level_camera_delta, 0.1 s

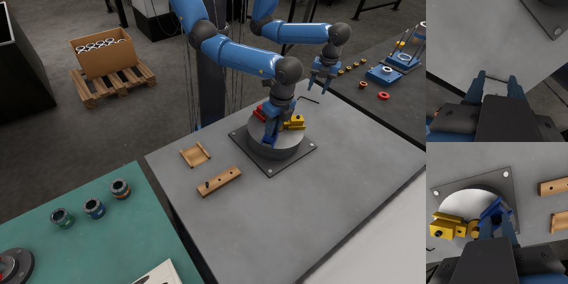R 195 574 539, 0 100 0, -86 0 -50, 20. L 426 597 792, 0 100 0, -89 0 45, 46. Base. Camera 715, -1 76 65, 100 1 0

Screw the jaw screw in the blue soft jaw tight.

R500500500500446500500 L500500500
